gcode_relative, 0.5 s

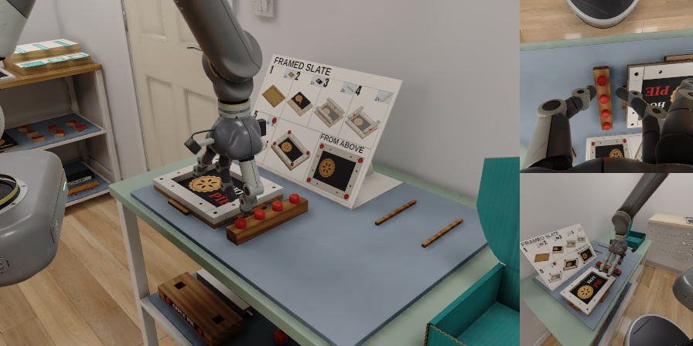R 466 171 103, -2 4 -100, -29 96 4, 32, tips 0 -29 176, 30 123 159, 0 27 178, -30 123 158. Base. Camera 298 -665 563, 22 87 -43, 96 -27 -4

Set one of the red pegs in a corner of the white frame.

G91 G1 X0.5 Y-7.0 Z-3.2 A0.0 B0.0 C5.7 S32.5
